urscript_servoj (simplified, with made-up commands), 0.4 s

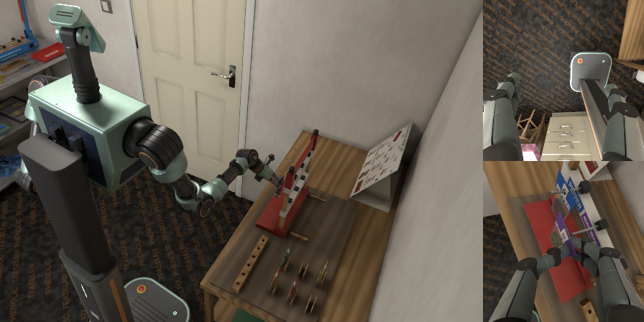R joints 14 5 80 -21 -64 104, 607 -370 172, 48 -41 -78, -26 -91 32, 0, tips 0 1 141, 12 15 146, -12 16 147. L joints -32 4 135 1 -103 89, 243 256 185, 0 4 -100, -5 -100 -4, 126, tips 0 75 145, 12 -74 147, -12 -74 147. Torso joints 916. Base. Camera -488 -830 1329, 65 38 -66, 55 -84 5
right: servoj([0.2439, 0.0905, 1.3930, -0.3746, -1.1209, 1.8182])
right: rq_move(255)
right: set_thumb([0.000, 0.001, 0.141])
right: set_index([0.012, 0.015, 0.146])
right: set_middle([-0.012, 0.016, 0.147])
left: servoj([-0.5537, 0.0659, 2.3522, 0.0127, -1.7983, 1.5602])
left: rq_move(0)
left: set_thumb([0.000, 0.075, 0.145])
left: set_index([0.012, -0.074, 0.147])
left: set_middle([-0.012, -0.074, 0.147])
set_torso([0.916])
set_base([0.000, 0.000, 0.0000])

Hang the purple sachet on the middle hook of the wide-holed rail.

right: servoj([0.2451, 0.1174, 1.3845, -0.3462, -1.1118, 1.8160])
right: set_thumb([0.000, 0.005, 0.139])
right: set_index([0.012, 0.010, 0.145])
right: set_middle([-0.012, 0.012, 0.146])
set_base([0.000, 0.000, -0.0001])
